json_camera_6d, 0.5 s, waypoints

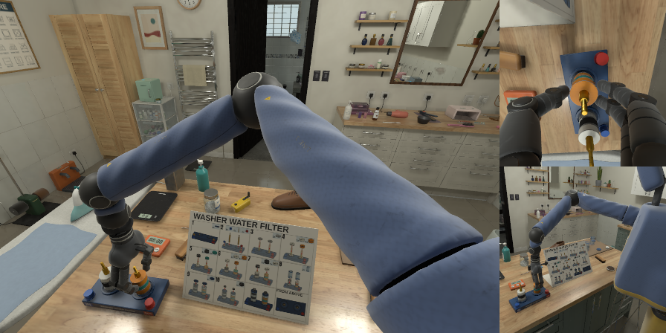R -363 354 739, -1 86 51, -31 48 -82, 46, tips 0 -35 177, 15 35 179, -15 33 178. Base. Camera 787, 0 -86 -51
{"arm": {"position": [-0.363, 0.354, 0.739], "rotation": [0.952, 0.161, -0.261, -0.307, 0.482, -0.821], "gripper": 0.046, "thumb": [0.000, -0.035, 0.177], "index": [0.015, 0.035, 0.179], "middle": [-0.015, 0.033, 0.178]}, "base": [0.000, 0.000, 0.000]}

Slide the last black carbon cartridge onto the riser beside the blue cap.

{"arm": {"position": [-0.363, 0.344, 0.732], "rotation": [0.952, 0.161, -0.261, -0.307, 0.481, -0.821], "gripper": 0.056, "thumb": [0.000, -0.040, 0.176], "index": [0.015, 0.038, 0.178], "middle": [-0.015, 0.038, 0.178]}, "base": [0.000, 0.000, 0.000]}
